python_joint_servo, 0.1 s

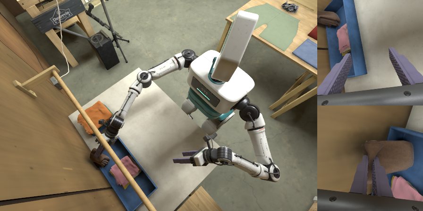R joints 91 12 -98 40 71 -39 -57, 836 -145 166, 79 10 -61, -60 -8 -79, 9. L joints 48 61 -29 129 79 -75 -46, 471 175 205, 51 -48 -71, -80 3 -60, 79. Torso joints 292. Base. Camera 611 214 1152, -24 -35 -91, -78 62 -4
right.servo_j([1.595, 0.216, -1.705, 0.695, 1.231, -0.673, -0.992])
right.gripper.move(0.009)
left.servo_j([0.835, 1.068, -0.505, 2.252, 1.370, -1.317, -0.804])
left.gripper.move(0.079)
torso.move(0.292)
base.move(0.000, 0.000, 0.000)

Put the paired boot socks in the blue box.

right.servo_j([1.612, 0.252, -1.691, 0.764, 1.271, -0.768, -1.005])
right.gripper.move(0.005)
